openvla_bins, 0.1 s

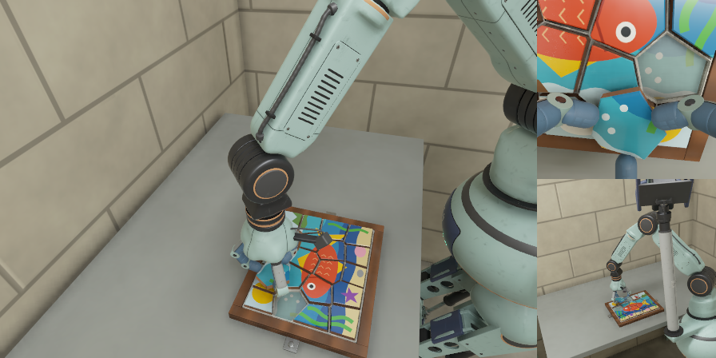R 8 173 626, 8 75 66, -70 51 -50, 45, tips 0 -32 135, 26 15 133, -25 14 133. Base. Camera 580, -5 -77 -64

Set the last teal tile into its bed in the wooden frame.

134 135 121 126 107 111 54 128 128 128 128 128 128 128 128 128 128 128 128
